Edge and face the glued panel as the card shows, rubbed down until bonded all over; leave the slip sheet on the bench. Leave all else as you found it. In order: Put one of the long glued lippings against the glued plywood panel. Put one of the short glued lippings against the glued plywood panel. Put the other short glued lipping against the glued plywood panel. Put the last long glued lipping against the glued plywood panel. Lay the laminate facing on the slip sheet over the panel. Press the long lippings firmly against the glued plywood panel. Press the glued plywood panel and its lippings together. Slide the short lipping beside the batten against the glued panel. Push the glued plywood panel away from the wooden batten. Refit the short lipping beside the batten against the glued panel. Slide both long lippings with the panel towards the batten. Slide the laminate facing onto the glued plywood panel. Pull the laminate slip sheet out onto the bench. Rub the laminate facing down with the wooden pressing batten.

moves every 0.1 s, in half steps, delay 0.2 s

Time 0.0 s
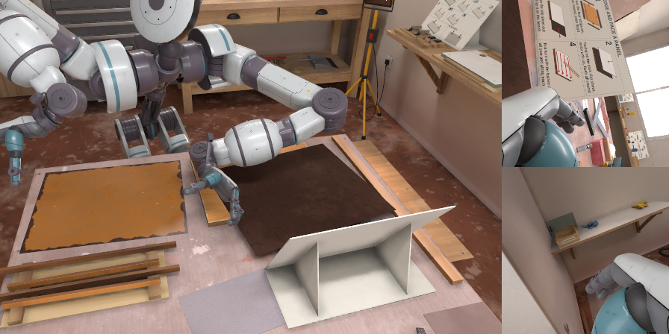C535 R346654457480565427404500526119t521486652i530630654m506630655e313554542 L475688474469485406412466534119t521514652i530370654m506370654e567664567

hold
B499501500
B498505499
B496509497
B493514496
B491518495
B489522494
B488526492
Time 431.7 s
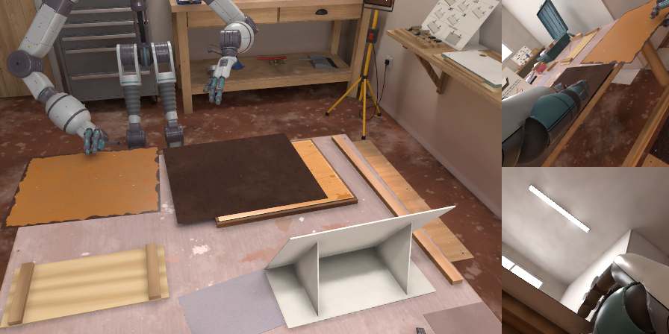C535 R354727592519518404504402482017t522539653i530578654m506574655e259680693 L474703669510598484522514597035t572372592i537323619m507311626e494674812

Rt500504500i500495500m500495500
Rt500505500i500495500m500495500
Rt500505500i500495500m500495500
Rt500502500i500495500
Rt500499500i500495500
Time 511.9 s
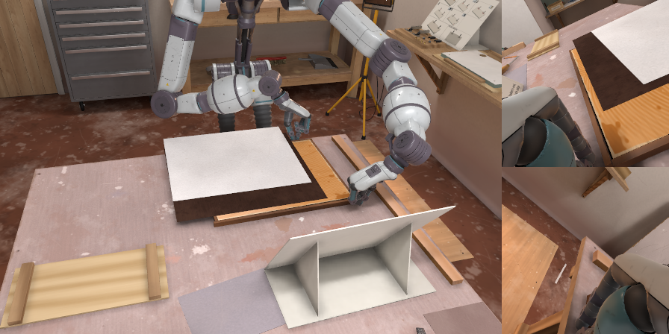C535 R550722623501597476600500504000t520546652i527562654m509555585e418702650 L589721518496599513595500532000t516449650i525439654m509445582e627640623

Lt504498499i504502499m500500497e493514504
L499500498t503505501i503496502m500499497e486530508
Lm500499500e482536509
Lm500500503e481536508
Lt502492498i501509497m500501506e479534507
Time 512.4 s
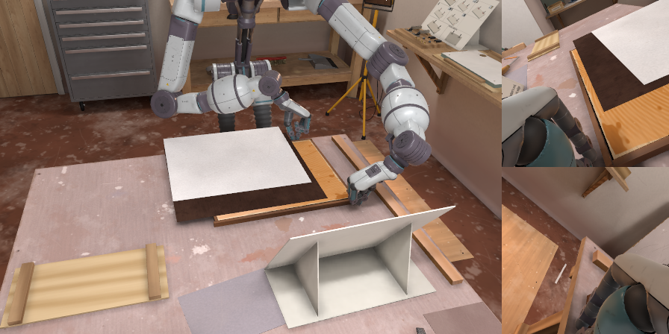C535 R550722623501597476600500504000t520546652i527562654m509555585e417702650 L588721518495599513595500532000t519451650i529434656m509444577e625645624

Lt503480493i500522490m500501504e476536506
Lt504475490i504526487m500500501e473534505
L500500500t502483493i498518491m500500496e472532503
Lt503494497i499507497e470530503
Lt506501501i503500501m500500497e471530502
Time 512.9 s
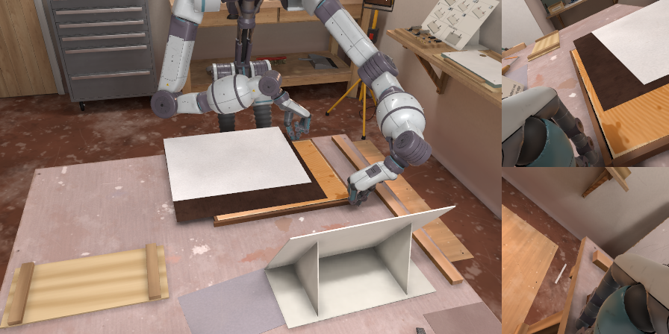C535 R550722623501597476600500504000t520546652i527562654m509555585e418702650 L589720518495599513595500532000t513445648i526440653m509445580e618655625

Lt505507503i502494503m500499497
Lt503507502i499494502m500499500
Lm500500503
Lm500501505
Lt502492497i501506497m500501506
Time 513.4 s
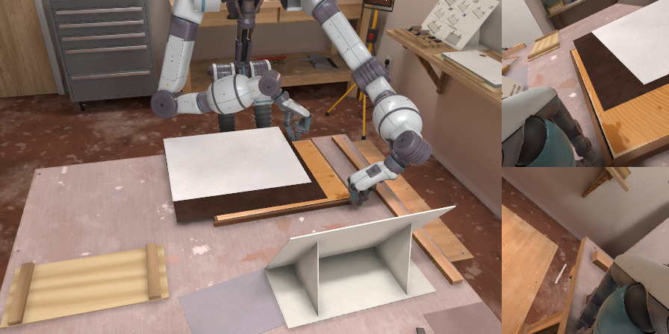C535 R550722623501597476600500504000t520546652i527562654m509555585e418702650 L589721518495599513595500532000t517452650i529436655m509445580e614658625

L500500500t504481493i503517492m500500503
Rt501503499 L507500501497500499500t504475490i504523488m500500499
L516500505496502500500t503482494i499512494m500500496
L529500507494502501500t504496499i499499500
L536500508492502502500t505506503i501492504m500500497
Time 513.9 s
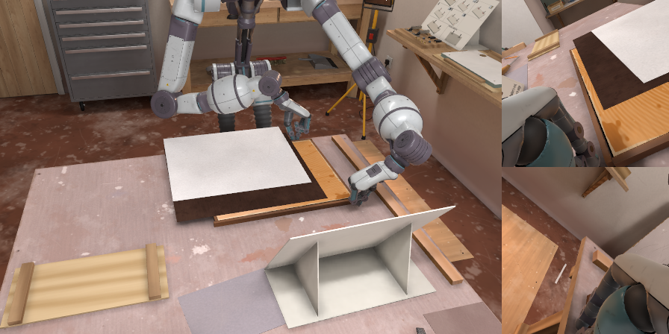C535 R550722623501597476600500504000t520546652i527562654m509555585e418702650 L590721518496599512595500532000t514440646i529448650m509445582e615659627

L537500510492502502500t502513505i497485506m500499497
L532500513494502501500t501512504m500499499
L518502517m500500503
L502506521t503508502i500493502m500501505
L493506522500500500500t502498500i500503499m500501505
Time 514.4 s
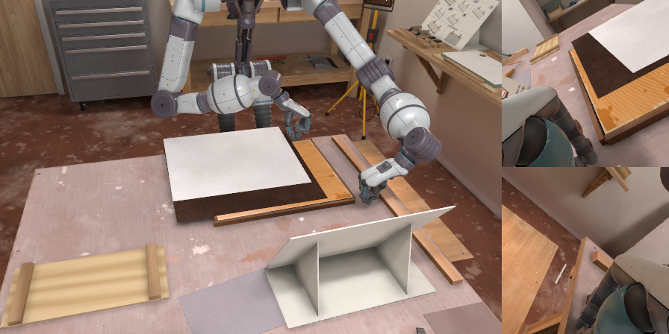C535 R550722623501597476600500504000t520546652i527562654m509555585e418702650 L598721521495600506595503530000t516449650i529436655m509444579e620660632

L492504518t503486496i501515494
L490504512t505475491i503525488m500499500
L489504506t504478491i502522489m500500497
L488500499t504488495i502513494m500500496
L486500496t506496499i504505499m500500496
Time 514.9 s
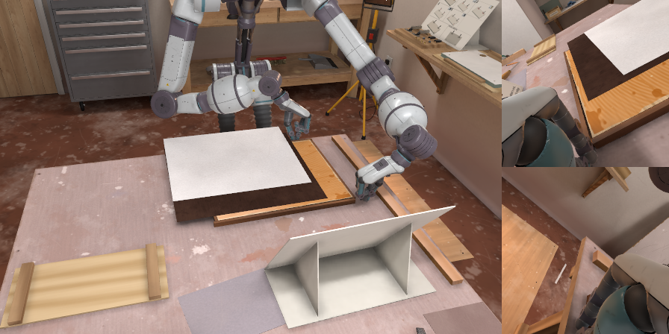C535 R550722623501597476600500504000t520546652i527562654m509555585e418702650 L596722525495600506595503530000t513445648i526440653m509445583e622663636

L486500494t505503501i502497501m500500497
L486500494t502510504i496489504m500499498
L482500496t502509503m500500501
L479500495m500500504
L477502494i501492502m500501505
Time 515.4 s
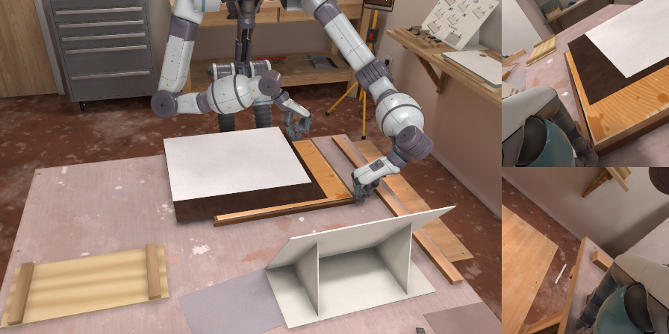C535 R550722623501597476600500504000t520546652i527562654m509555585e418702650 L592722524495600506595503530000t514446648i529442653m509445578e620663635

L477502494m500500504
L478500496t501498499i501501500m500500503
L479498495t503486495i502514495
L484498495t504476490i503525488m500500499
L487494498t504477491i501524488m500500497
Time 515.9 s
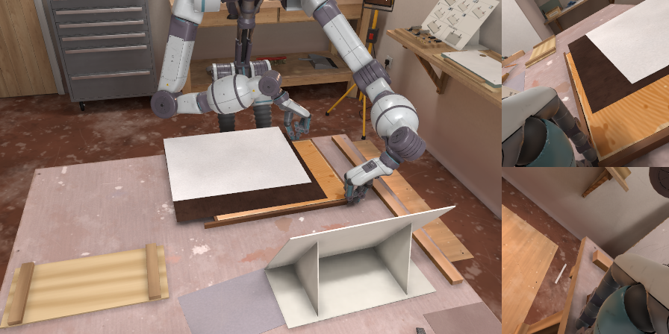C535 R550722623501597476600500504000t520546652i527562654m509555585e418702650 L586722522495600506595503530000t518447649i532441654m509445585e618664634

L496484500t505485494i500515492m500500496
L504476500t507494498i505505498m500500496
L506482499t506503502i503493504m500500497
Lt505509503i502487505m500499497
Li500488504m500499499
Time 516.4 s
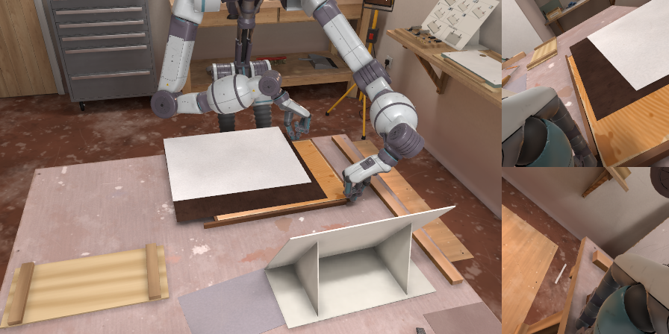C535 R550722623501597476600500504000t520546652i527562654m509555585e418702650 L585718522495600506595503530000t514441647i530446651m509445580e618663634

Li500491503m500500503
Lt503507502m500501505
Li501492503m500501505
L503494501t502499500i501500500m500501504
L507482501t503486496i502514495m500500502
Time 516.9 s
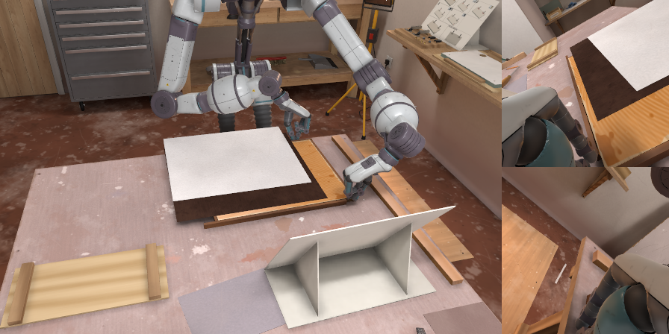C535 R550722623501597476600500504000t520546652i527562654m509555585e418702650 L585718522495600506595503530000t517451650i530436655m509445583e618663634

Rt500503499 L514474509t505476491i503525489m500500499
L517478527t504477491i501523489m500500497
L519484553t504487495i499515493m500500496
L523490581t507496499i505504499m500500496
L526494600t506504502i504493503
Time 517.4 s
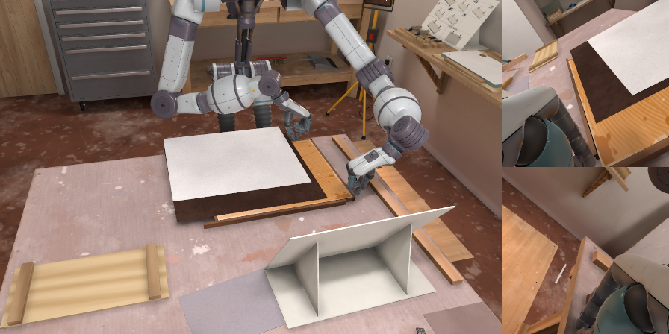C535 R550722622501597476600500504000t520546652i527562654m509555585e418702650 L589713528495600506595503530000t512440646i527449650m509445582e623664640

L528496608t505510503i503488504m500500497
L527496606t503509503i500488504m500499499
L527496606m500500502
L525496607t502506502m500500504
L527496606i501490503m500500505
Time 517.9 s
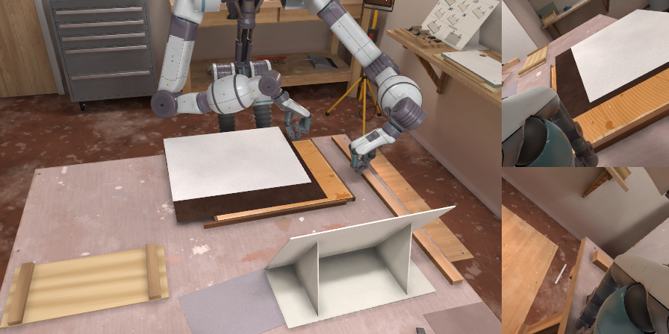C535 R550722623501597476600500504000t520546652i527562654m509555585e417702650 L596711556495600505595503530000t514444648i530445652m509445579e637667667

L525498607t502506502i502490504m500500504e546474603
L521500607
L516504607
L513510609t503492498i501508497m500500501
L510510608t504481494i499522491m500500499
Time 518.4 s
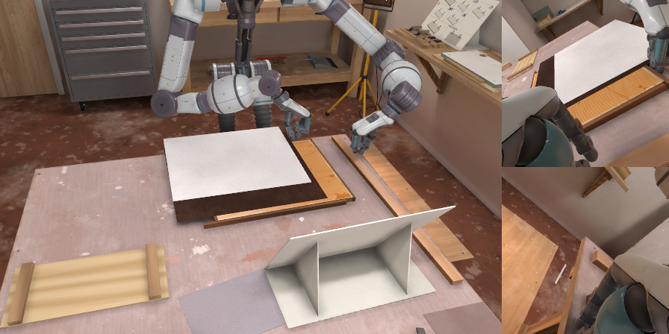C535 R550722623501597476600500504000t520546652i527562654m509555585e417701650 L602711585495600505595503530000t516450649i531435655m509445585e649660696

L509510606t505475491i501526488m500500497
L509512602t505481493i504520491m500500496
L507514594t507488496i506512495m500500496
L504516571t506500500i504497501m500500497
L500520538t505507502i503489504m500500497
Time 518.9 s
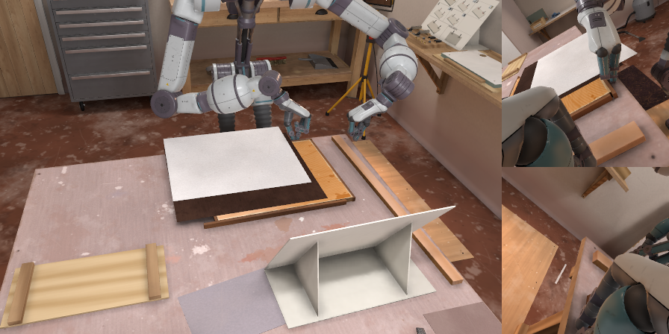C535 R550722623501597476600500504000t520546652i527562654m509555585e417701650 L604714613495600505595503531000t512440647i528449650m509445581e657645722

L499524514t502510503i499486505m500499497
L498526501t502510503m500500501
R500500500 L497524499t502507503m500500504
L497518499m500501505
L498510501t502492498i502508498m500501505
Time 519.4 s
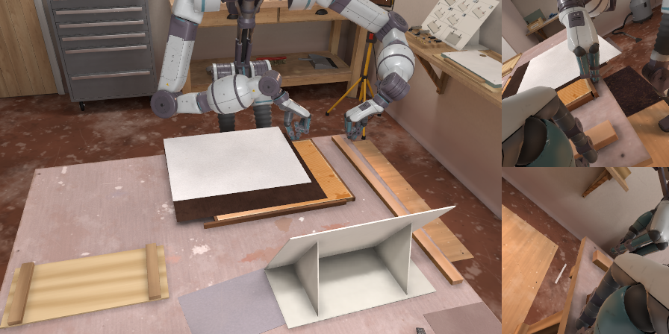C535 R550722622501597476600500504000t520546652i527562654m509555585e417702650 L604721618495600506595503531000t516449650i530436655m509445581e656645726

Lt503481493i500521491m500500502
Lt504476489i503526488m500499499
Lt504484494i502519492m500500496
Lt507492498i506504499m500500496
Lt505499500i505496502m500500498
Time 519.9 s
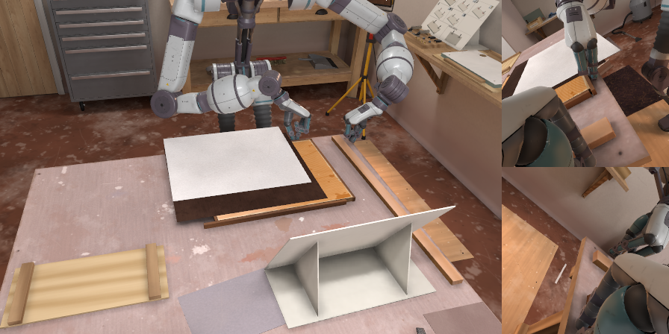C535 R550722623501597476600500504000t520546652i527562654m509555585e417701650 L604722618495600506595503531000t512440646i528451649m509445582e656645726

Lt503506501i503486505m500500503
Lt501516503i501479506m500501506
Lt500519504i500476506m500501512
Li500485503
Lt503507502i498486502
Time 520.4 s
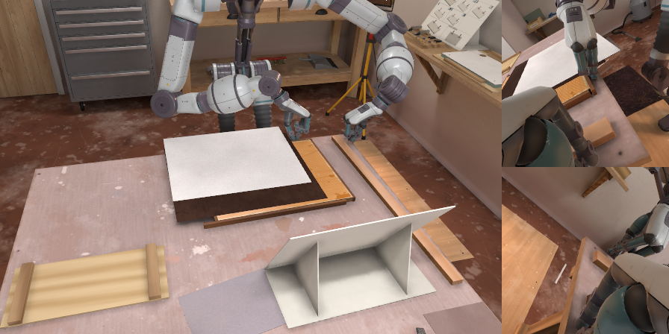C535 R550722623501597476600500504000t520546652i527562654m509555585e417701650 L604722618495600506595503531000t514453649i531437655m509446587e656645726

Lt504502502i497489501
Li497489501
Lt503499501i498491500
Li498493500
Li498498498
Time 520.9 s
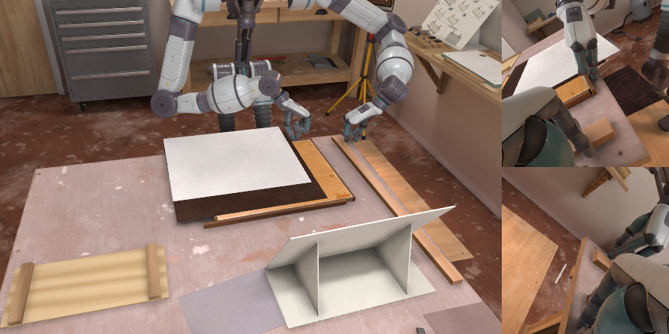C535 R550722623501597476600500504000t520546652i527562654m509555585e417701650 L604722618495600506595503531003t518459652i527426658m509446593e656645726

Lt501499501i498501498
hold
Lt501500500
Lt501500500
Lt502500500i499501500
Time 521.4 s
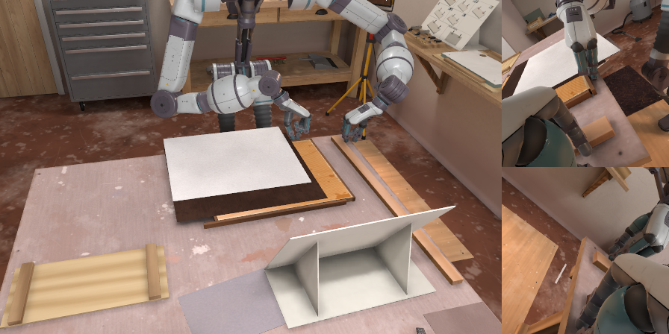C535 R550722623501597476600500504000t520546652i527562654m509555585e417701650 L604722618495600506595503531002t521458653i524426655m509446593e656645726

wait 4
L501500502
L503502505
hold
L499500503
L493500499
L486500496
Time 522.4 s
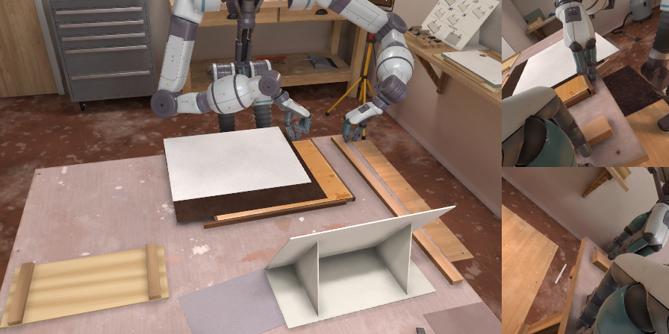C535 R550722623501597476600500504000t520546652i527562654m509555585e417701650 L604722619495600506595503531002t521458653i524426655m509446593e656645726

L482500492
L481500490
L479500491i500499500
L479500491
L478500489
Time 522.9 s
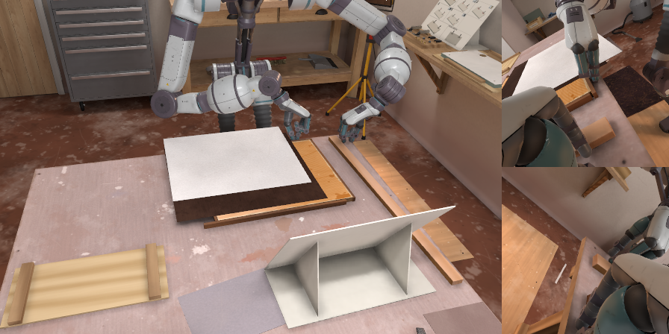C535 R550722623501597476600500504000t520546652i527562654m509555585e417702650 L599722617495600506595503530001t521458653i524427655m509446593e655648724

L478500489
L476500490
L476500490i499498500
L476500488
L476500488
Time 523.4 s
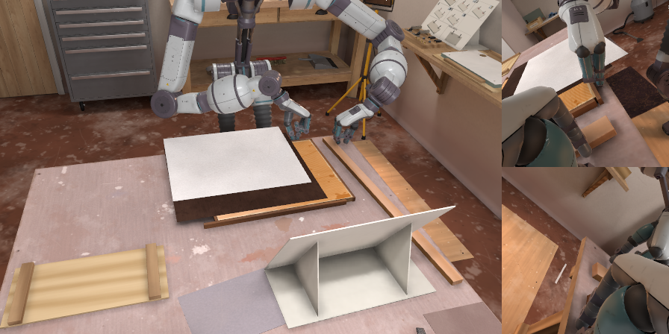C535 R550722623501597476600500504000t520546652i527562654m509555585e417702650 L593722614495600506595503531002t521458653i524426655m509446593e653652721

L476500490
L483500493
L489500497
Li500499501
hold
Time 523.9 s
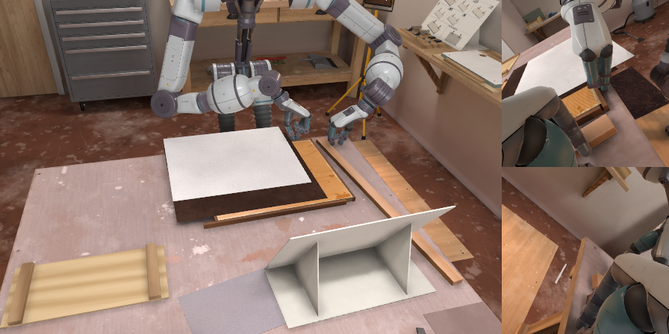C535 R550722623501597476600500504000t520546652i527562654m509555585e417702650 L588722612495600506595503530002t521458653i524426655m509446593e651656719

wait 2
L499502498i499500500
L496502497
L495500498
L493500499
L492500498
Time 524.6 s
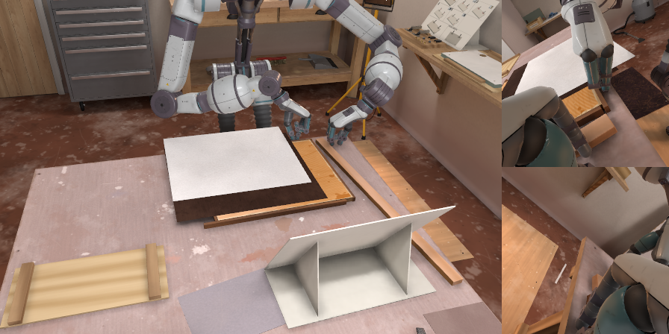C535 R550722623501597476600500504000t520546652i527562654m509555585e417702650 L587722612494600506595503531002t521458653i524426655m509446593e650657718

L492500498
L492500498
L492500498
L493500499
L495500498i500498500
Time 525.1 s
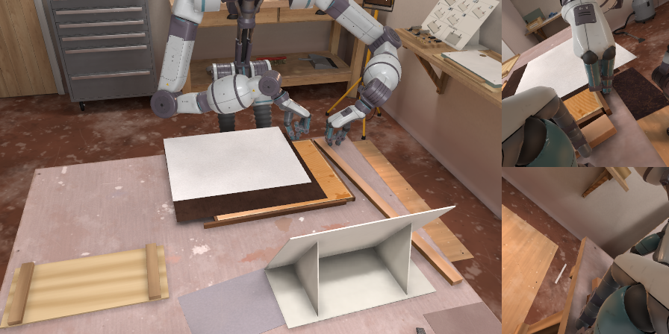C535 R550722623501597476600500504000t520546652i527562654m509555585e417701650 L585722611495600506595503530002t521458653i524426655m509446593e650658717

hold
hold
hold
L503500501i499499500
R498500501t501500499i500507501m500500502 L505500502
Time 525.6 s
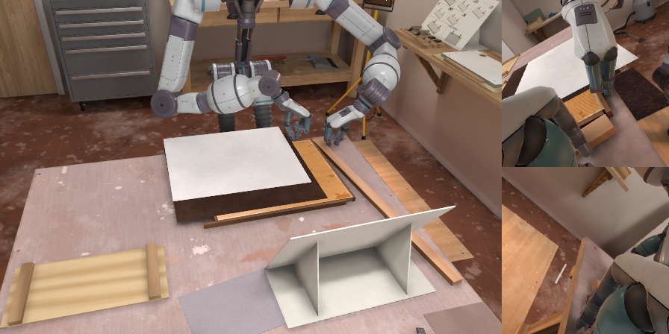C535 R550722623501597476600500504000t520546652i527562654m509555585e417701650 L585722611495600506595503530002t521458653i524426655m509446593e649658717

R496500502t500495500i499512502m500500505 L508496502
R496500500t500492500i498517502m500500507 L509490504i500501500
R496500500t500493501i497518502 L508480502
R494500501500502500500i499508499m500500503 L507470501
R495502503t501499502 L506462499
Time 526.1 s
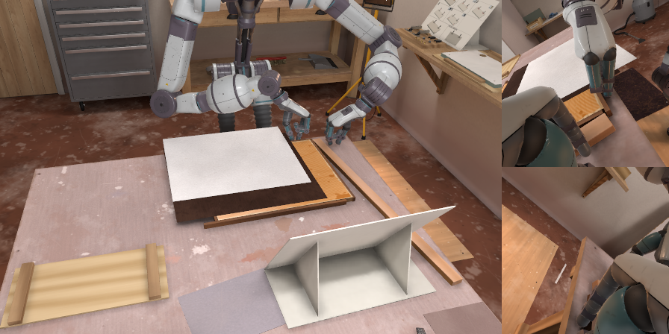C535 R549722623501597476600500504005t520540652i525577657m509555592e417701651 L587719612495600506595503531002t521458653i524426655m509446593e651656718

R495500503i499498498 L506462494
Rt502502501i499498499 L506470472
Rt502502501i499498500 L505482445
R502502499 L505492416502498499500
R504502500t500501500 L507498399502496499500
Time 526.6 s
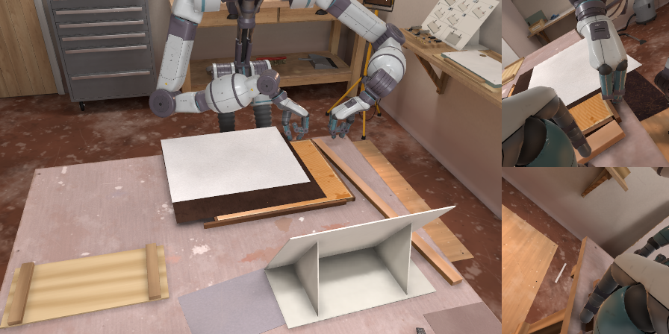C535 R548722624501597476600500503004t522541654i524576655m509554593e416701652 L588711606494600506595504531002t522458653i524426655m509446593e652655713

R505500502t499500499 L506500392502496499500
R505500502t499500499i500499500 L506500392502498499500
R505500502 L504500393502498499500
R505500502 L507502394502496499500
R504500500 L507502394501496497500
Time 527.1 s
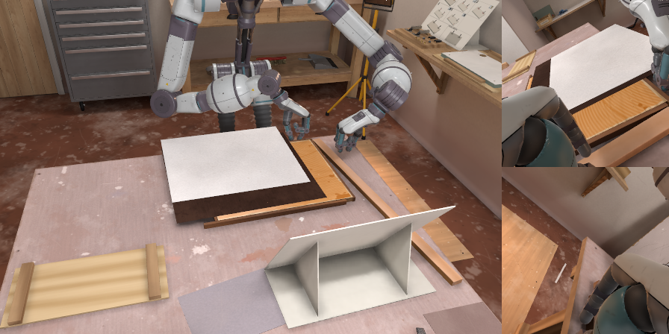C535 R550722624501597476600500503002t521542653i524574655m509554593e417702652 L590711577494599508594503533002t522458653i524426655m509446593e644666686

R504500500 L506500392501496497500
R505500502 L504500393
R505500502 L504502393502498499500
R505500502 L507502394502496499500
R505500502 L507500394501496497500
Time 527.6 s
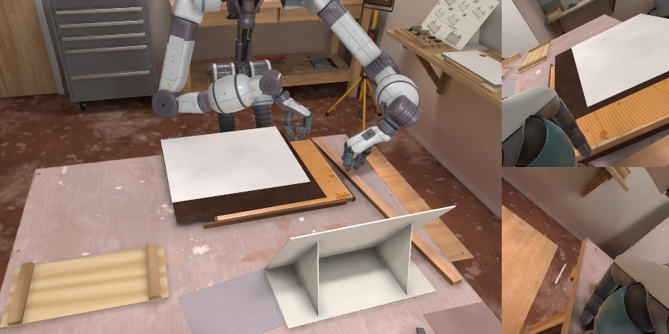C535 R551722624501597476600500503002t521542653i524574655m509554593e418702652 L591711548494599511594502535002t522458653i524426655m509446593e633666658

R505500502 L506502397
R504500500 L504504405501496497500
R504500500 L498512433
L494520463
R503502501 L490526490
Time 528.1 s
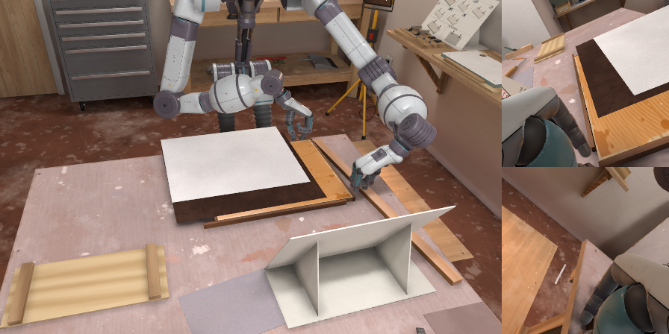C535 R553722624501597476600500503002t521542653i524574655m509554593e420702652 L592713522494599514592500538002t522458653i524426655m509446593e621660633

L487528505
R502502499 L489528508
R501502497 L490526507
L492520506
R501502497 L494516506
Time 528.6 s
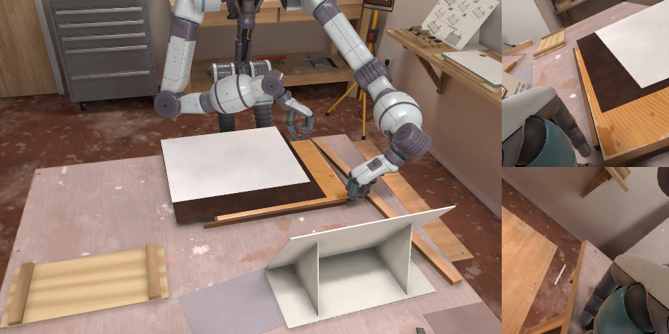C535 R553722624501597476600500503001t521542653i524573655m509554593e420703652 L589720523495599513592500538002t522458653i524426655m509446593e618662633

R502502495 L497510504
Ri499502500 L497508504
R501502497 L498508505
R501504497 L498504505
L498502505
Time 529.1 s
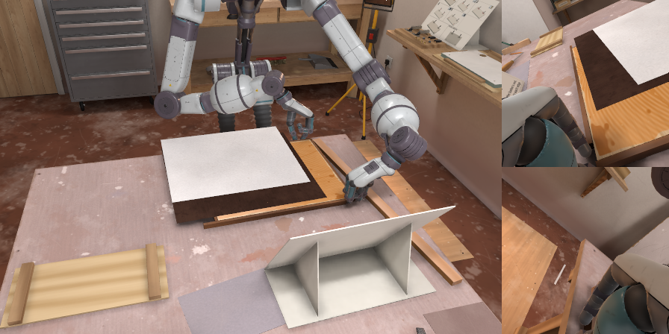C535 R553722623501597476600500503001t521542653i524573655m509554593e421703651 L588722524495599513592500538002t521458653i524426655m509446593e618664634

R500502496i499503500 L499502507
L499502507
Ri499503501 Li500499500
R500502496i499504501 Lt503499501
Lt504499501
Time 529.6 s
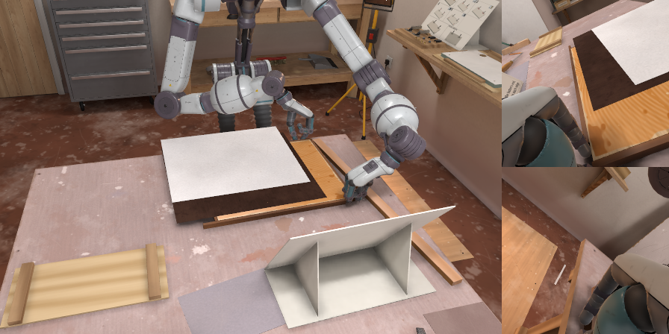C535 R553722623501597476600500504001t521542653i524573654m509554593e421702651 L588722525495599512592500538002t519458653i524426655m509446593e618664635

Ri499504501 Lt505499501
hold
Ri499504502 L497504504t506499500
R502502492i499505502 L497504506
R503504489 L496506509500498500500t507499500
R501504486 L497506511
R502504483 L496508514501498502500t508499500
R503504480i497509502 L493508513503496501500t509497499i500501500
R502504478 L491508514
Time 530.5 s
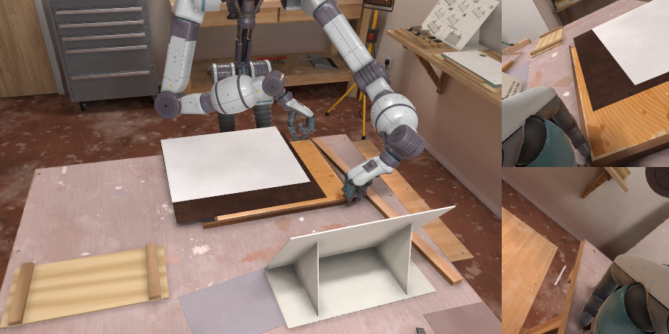C535 R554722623501597477600500504000t521542653i525571654m509554593e421702650 L588722526495599511592500539005t520460654i524424655m509446593e619665637

R500504475i496512502 L491510516t503495499i501504500
R501504472i496513502 L489512517503500501500t501494498i501505499
R501504472i495514502 L489512517t500494499i501506499
Ri495516503 Lt499494498i501507498
Ri494517503 Li501508498
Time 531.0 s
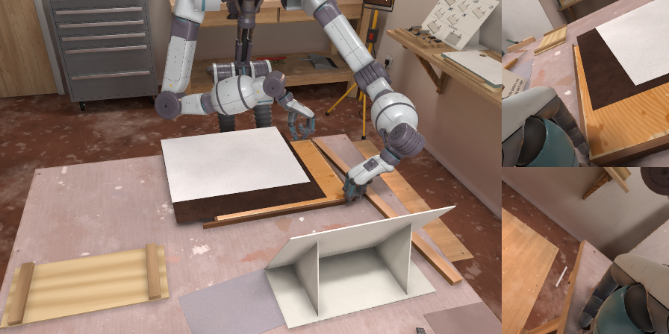C535 R555722623501598478600500505000t521542653i526568653m509554593e422702649 L589722527495599511590500543005t525460654i523422656m509446593e620666639

Ri494518504 Lt498494499
Ri493519504 L488512516503506501500t498493499i502509498
R501498472i493520504 L488508516i502510498
R501494472i493521503 L488504516t498493498i502511497
R503490471i492521503 L488500516t498493498
R504486473i492522503 L487498518t498493498i502513496
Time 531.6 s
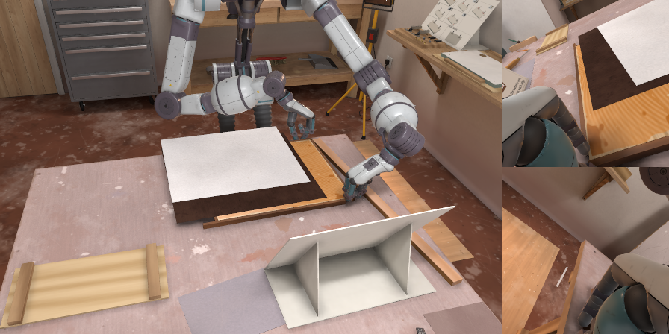C535 R554722623501598478600500505000t521542653i525570654m509554593e422702649 L589722526495599510590500544004t523459654i523421656m509446593e620666639

R503482476 L488494520i503515496
R504480478i491522503 L489494522t499495498i503517495
R506482477i491522503 L489494522t499496499i503518495
R506482477i491523503 L489496522i503519495
R506482477i491524503 L491496521t500497499i504520494
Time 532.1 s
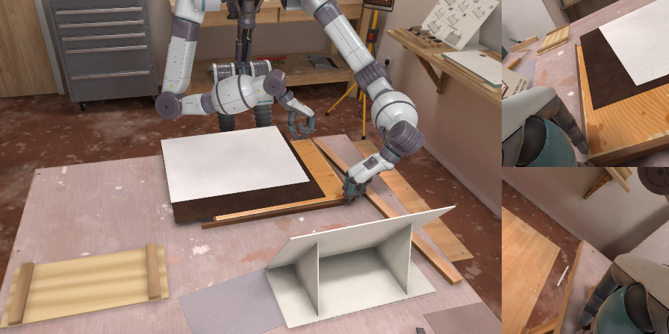C535 R554720622500598478600501505000t521542653i524571654m509554593e423702648 L588719526495599510590500544003t521456653i523420656m509446593e621666640

R506480477 L491494521i504521494
R506480477i491525502 L491494521i504522493
R506480477i491526502 L492496523t500498500i504523493
L492500523i504524492
Ri490527502 Li504525492
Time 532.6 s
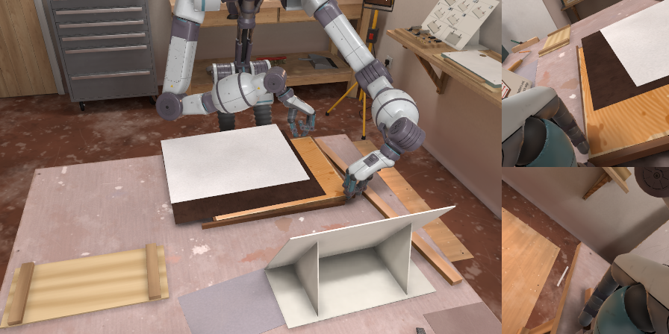C535 R554717622500598479600501505000t521542653i524571654m509554593e423702647 L588717526495599510590500544003t521457653i523420656m509446593e621665640

Li505526491
Lt501497499i505526491
Ri490527502 Li505527491
hold
Ri490528502 Li505527490
R507490476 L495506525i505527490
R508490477 L496506527i505528490
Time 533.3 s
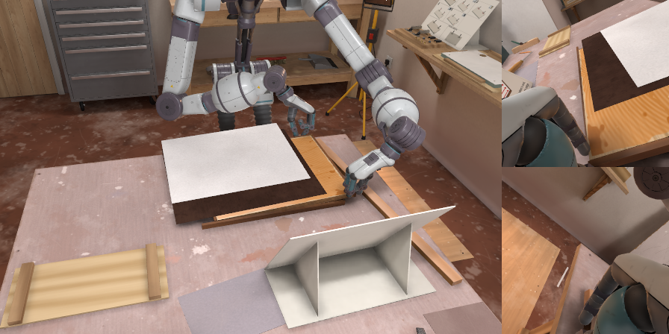C535 R554717623500598479600501506001t521542653i524573654m509554593e423702647 L588717526495599510590500544004t521459654i523423656m509446593e621665639

R509490479 L497504529t501494498i505528489
R509490479i490527502 L495504530
R509490479 L494504528i505528489
R509492479 L494506528t501492499
R509490479 L494506528i505528489
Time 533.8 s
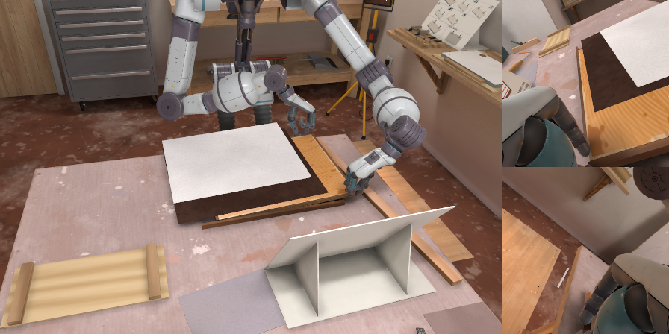C535 R554716624500598479600501506002t521542653i524574655m509554593e424702647 L589716527495599510590500544005t521461653i523425655m509446593e622665641

R509490479i490526502 L494504528t501491498
R509490479 L494504528
R508490480 L494504528t502490497i506528488
R508490480i490526502 L494504528t502489497
R508490477i490526502 L494504528
